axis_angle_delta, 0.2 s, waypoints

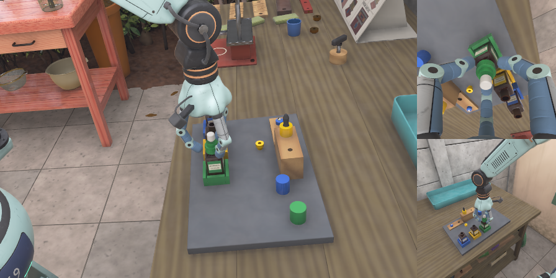R 389 266 922, 0 0 -100, -74 68 0, 37, tips 0 -27 147, 23 13 147, -23 13 147. Camera 624 -333 1423, -30 74 -60, 95 28 -12

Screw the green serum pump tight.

position: 0.0 0.0 0.0; rotation: 0.00 0.00 1.00 27.2; gripper: 3.7; thumb: 0.0 0.0 0.0; index: 0.0 0.0 0.0; middle: 0.0 0.0 0.0
